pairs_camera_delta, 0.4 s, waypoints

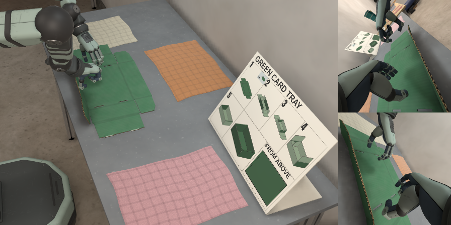R -278 -103 1405, 3 68 74, 67 -56 48, 25, tips 13 13 91, 13 65 91, 6 36 62, -9 34 56. L -307 -196 1536, 1 75 66, -72 -45 52, 48, tips 12 -9 104, 18 -70 105, 4 -70 105, -10 -70 102. Base. Camera 982, 2 -73 -68

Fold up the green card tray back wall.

R: position x=+88 y=-8 z=+14 rotation rx=-7.9 ry=+3.8 rz=+14.6 grip=-1 thumb thumb_x=+0 thumb_y=+0 thumb_z=+0 index index_x=+0 index_y=-1 index_z=+0 middle middle_x=+0 middle_y=+0 middle_z=+0 ring ring_x=+0 ring_y=+0 ring_z=+0 | L: position x=-39 y=-5 z=-14 rotation rx=-0.5 ry=-17.6 rz=-20.6 grip=+1 thumb thumb_x=+0 thumb_y=+1 thumb_z=+0 index index_x=+0 index_y=+0 index_z=+0 middle middle_x=+0 middle_y=+0 middle_z=+0 ring ring_x=+0 ring_y=+1 ring_z=+0
